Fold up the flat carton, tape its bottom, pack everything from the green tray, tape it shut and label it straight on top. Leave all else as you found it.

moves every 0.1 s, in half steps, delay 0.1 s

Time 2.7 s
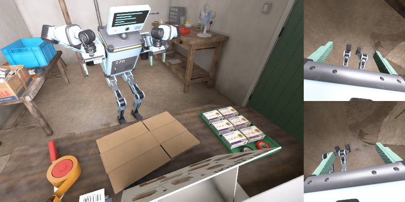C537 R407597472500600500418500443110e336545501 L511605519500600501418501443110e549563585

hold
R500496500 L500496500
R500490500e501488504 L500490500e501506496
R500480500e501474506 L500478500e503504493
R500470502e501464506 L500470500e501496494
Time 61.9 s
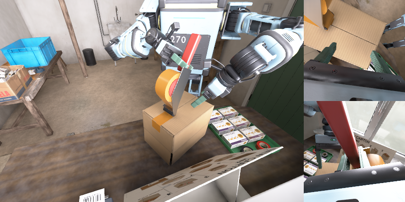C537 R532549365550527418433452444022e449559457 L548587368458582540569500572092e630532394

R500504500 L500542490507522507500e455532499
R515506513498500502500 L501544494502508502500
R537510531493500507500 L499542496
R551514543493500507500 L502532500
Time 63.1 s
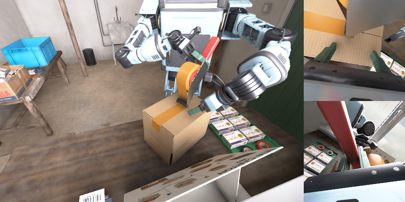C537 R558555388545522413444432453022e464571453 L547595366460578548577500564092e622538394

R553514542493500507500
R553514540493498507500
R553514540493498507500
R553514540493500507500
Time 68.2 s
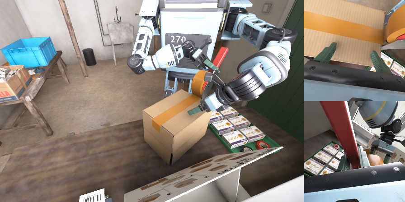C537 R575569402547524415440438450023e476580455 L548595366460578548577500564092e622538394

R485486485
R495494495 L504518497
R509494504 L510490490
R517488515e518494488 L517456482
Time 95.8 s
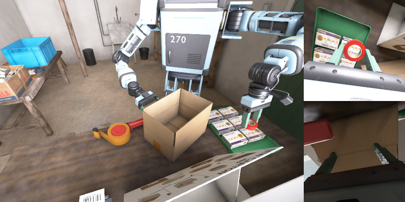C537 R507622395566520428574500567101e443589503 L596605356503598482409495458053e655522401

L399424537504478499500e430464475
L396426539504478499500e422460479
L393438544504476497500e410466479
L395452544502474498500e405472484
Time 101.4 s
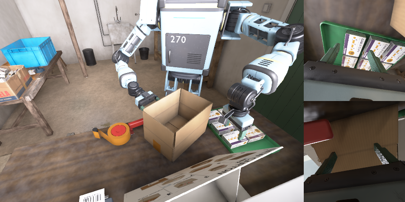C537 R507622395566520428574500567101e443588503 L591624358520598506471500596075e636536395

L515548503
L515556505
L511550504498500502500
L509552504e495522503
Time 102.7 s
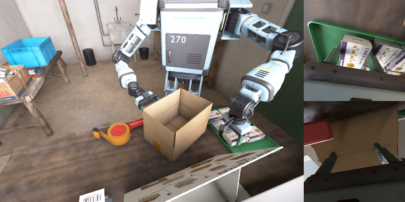C537 R507622395566520428574500567101e443588503 L595631359520598504475501597064e638537396

L454390487494578501500e503430495
L444388487494586501500e498434498
L435392491496590499500e487442498
L427396494500590498500e477448498
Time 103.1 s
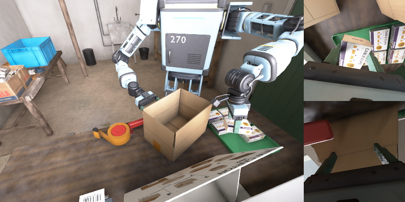C537 R507622395566520428574500567101e443588503 L584607356516598488533506594064e638523396

L421410502501590496500e469458498
L413420505501590496500e463464497
L405438513502590498500e454474497
L400454518502590498500e448484496
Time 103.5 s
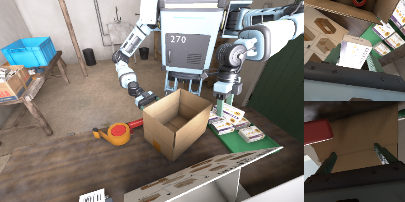C537 R507622395566520428574500567101e443589503 L567589357508598481585503553064e630516395

L394466521500590498500e442490497
L391486528500588498500e436502496
L392500532500588498500e436508498
L396508533498586498500
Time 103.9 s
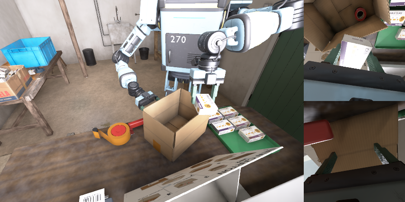C537 R507622395566520428574500567101e443589503 L544583362496598480599502489064e616515395

L409516533498578498500
L424518529498568500500
L438520525498558500500
L449520522500546500500
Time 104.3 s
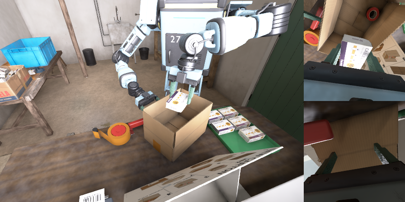C537 R507622395566520428574500567101e443588503 L525587369487598484578500438064e605520395

L470514514500526500500
hold
hold
hold
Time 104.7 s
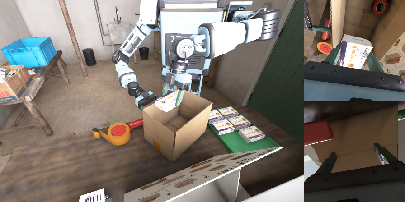C537 R507622395566520428574500567101e443588503 L520589371484598486567500426064e602522395

hold
hold
L492542491e484520503
L487586484e468546504
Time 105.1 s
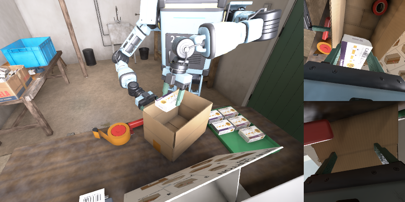C537 R507622395566520428574500567101e443588503 L519592370485598486567500426064e601524396

L487610488e471562506
L495610493500500500500e479562506
L500610498e482564510
L500610502e480566512
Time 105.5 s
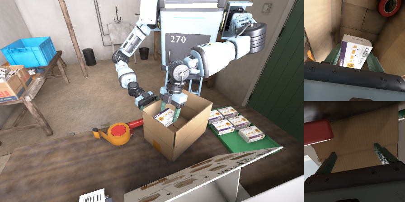C537 R507622395566520428574500567101e443589503 L518616369485598487567500426064e596537397

L500606500e479564516
L500602500e478564521
L500582500e482552520
L500556502498500500510
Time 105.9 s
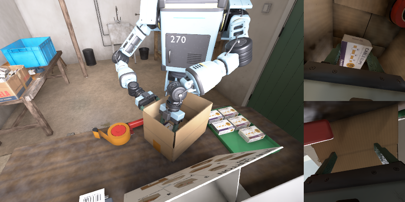C537 R507622395566520428574500567101e443588503 L518637369485598486567500426064e591550401

L502528500
hold
L500502500
hold
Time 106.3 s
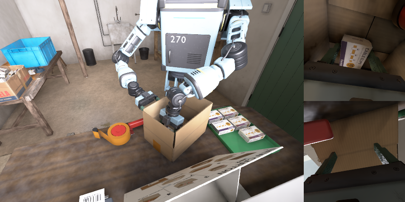C537 R507622395566520428574500567101e443588503 L518641369485598486567499426074e590553403

hold
hold
L500462500
L500424498
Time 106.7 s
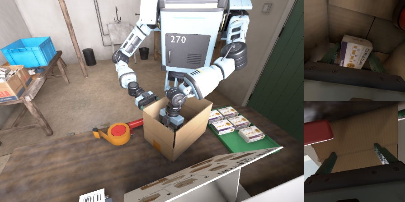C537 R507622395566520428574500567101e443589503 L518638369485598486567499426074e591551402

L499392496e524430475
L500380500e524422479
L500370500e523420483
L500370502502498500500e522426487
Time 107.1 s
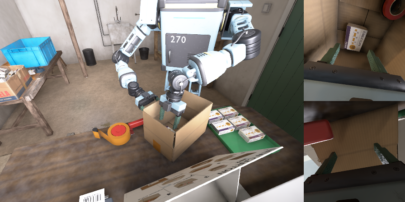C537 R507622395566520428574500567101e443588503 L518613369485598485567499426074e597535397

L506372501502496500500e523428491
L515378501502488502500e529430494
L542396504501460506500e552432494
L569420511502432510500e576440493
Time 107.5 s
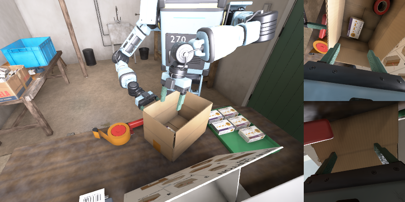C537 R507622395566520428574500567101e443588503 L522588369485598484577502436074e604520395

L592438512502418512500e591448496
L604452512502414512500e596458503
L611472514503412514500e602470508
L614490518501410516500e602482512
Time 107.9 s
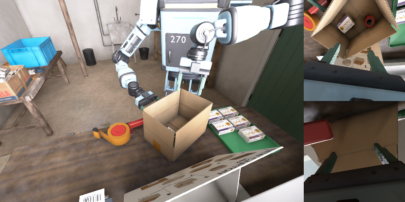C537 R507622395566520428574500567101e443588503 L546577373488596475599513502074e625511396

L617512522503410516500e601498514
L616526528503412516500e598510519
L611544535507412517500e592522522
L604562542510412518500e586534523
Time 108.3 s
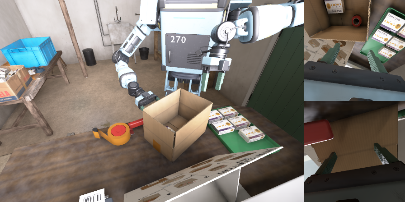C537 R507622395566520428574500567101e443588503 L570584379493596473575523562074e646512400

L591576549514412518500e572544522
L576584554517412515500
L562590557521414512500
L550598557522418510500
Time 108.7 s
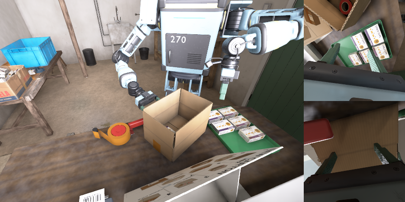C537 R507622395566520428574500567101e443588503 L585600390497598481527519594074e660523404

L535590550522428506500
L521580543521438504500e502540502
L514572538519446502500e498534500
L511560533516456501500
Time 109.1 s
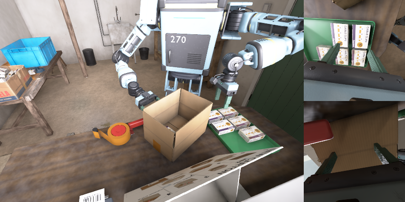C537 R507622395566520428574500567101e443588503 L590617399500600495479505598074e661533405

L506536519510476500500
L501512506504492501500
hold
hold
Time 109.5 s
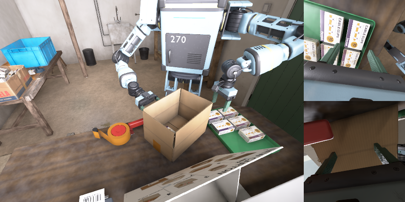C537 R507622395566520428574500567101e443588503 L591622402500600500468500595074e661536405

L501524504
L501548506498502500500
L501556506
L500552502500502500500
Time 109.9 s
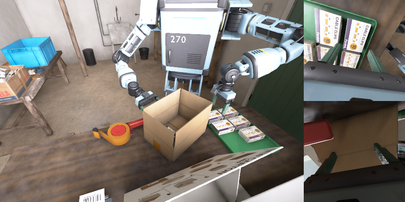C537 R507622395566520428574500567101e443589503 L592631403500600500469500595074e660540405

L500552500
L500550500500500500480e483522495
L498532500
L500510500
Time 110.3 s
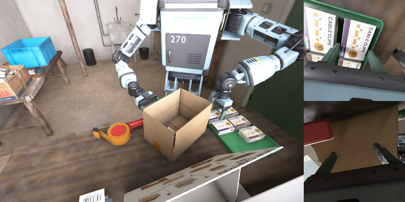C537 R507622395566520428574500567101e443588503 L591639403500600501469500595066e657544404

hold
L501500496
L501468496
L497428495498504500500
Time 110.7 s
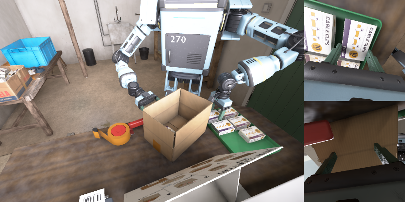C537 R507622395566521428574500567101e443589503 L591637403500600500469500595065e658543404

L485400495501532504500
L473392495505562505500
L462390495507580507500e492436491
L454390495508588509500e481438487
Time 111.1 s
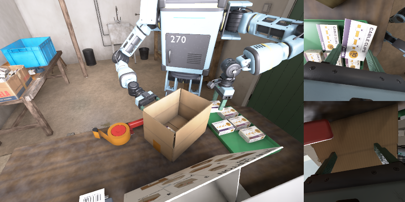C537 R507622395566520428574500567101e443588503 L586614402497600504508497600065e659531404

L450396496505590507500e473446485
L446402495504590507500e462454483
L439410492501590506500e451458481
L434422487499592504500e439466480
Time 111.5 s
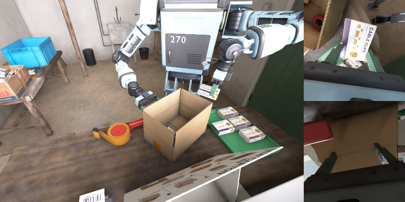C537 R507622395566520428574500567101e443589503 L575593400496599509568496573065e652520400

L429434480497592505500e429472480
L422444475495590503500e420476479
L418460467492590502500e413484481
L414474460490590502500e409492486
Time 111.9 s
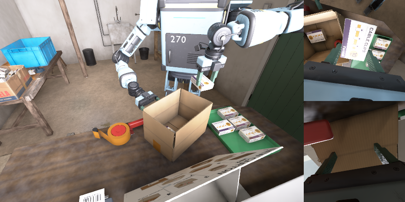C537 R507622395566520428574500567101e443589503 L558581395500600508599499514065e634515396

L411490453490590502500e408502490
L413506452490588502500e411512493
L425520460492582502500e424520497
L438526467495572503500e439522500
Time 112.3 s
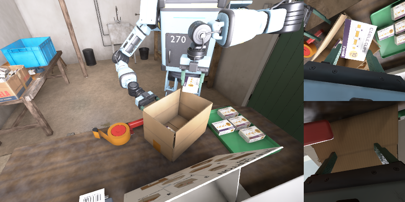C537 R507622395566520428574500567101e443589503 L540581386502600501587499451065e615517394

L453532477498556502500
L464532485498542502500
L480522494498524502500
hold
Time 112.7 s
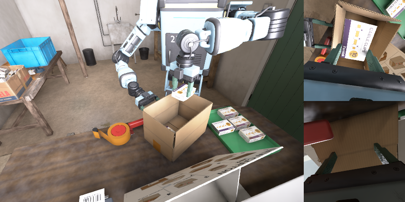C537 R507622395566520428574500567101e443588503 L532587382500600499567500426065e607522395

hold
hold
L511542504502498500500
L520586510
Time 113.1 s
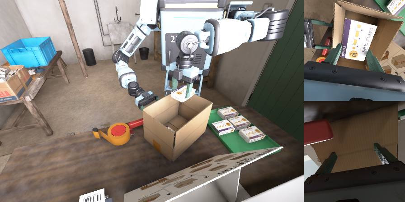C537 R507622395566520428574500567101e443588503 L533590382500600500567500426065e608524394

L518610509502500500500e505554497
L507608503e494552501
L500610502e485558505
L498610502e484562509
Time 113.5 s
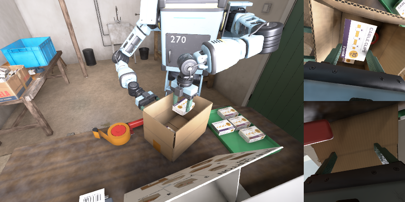C537 R507622395566520428574500567101e443589503 L535614384500600501567500426065e607536395

L500606500e482560512
L500602502e482558514
L500582502e484546511
L500556502500500500510
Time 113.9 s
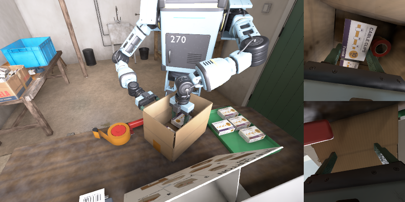C537 R507622395566520428574500567101e443589503 L535637384500600501567500426065e603548397

L500526498
L500510500
hold
hold
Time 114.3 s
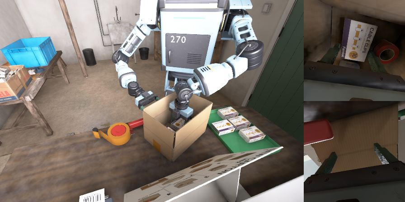C537 R507622395566520428574500567101e443589503 L535639384500600501567500426075e603550398

hold
L500464500
L500426500
L500394498
L502382500e522430485
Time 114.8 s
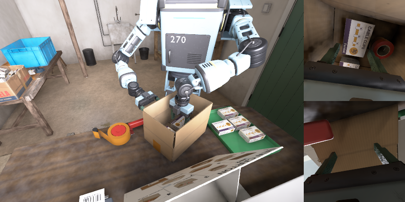C537 R507622395566520428574500567101e443589503 L535625384500600500567500426075e606543396

L500374498500500500500e518424488
L500374498e517428493
L505376497e518434496
L515384491500492500500e524438499
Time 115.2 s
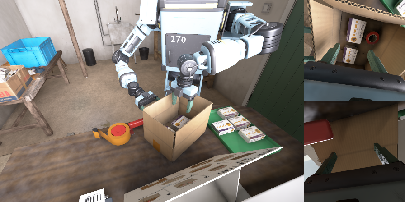C537 R507622395566520428574500567101e443589503 L535602383500600500567500426075e610528394

L538416478498462500500e545452499
L566450464496430503500e567468499
L583470465495414503500e580476502
L586476473495412503500e583478508
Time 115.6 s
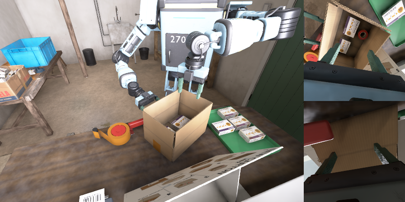C537 R507622395566520428574500567101e443589503 L545586378499600498589500454075e623519394

L587488485495412503500e580486511
L586500493495412503503e578492513
L586510499496412503500e573498516
L582520504496412503500e569504519
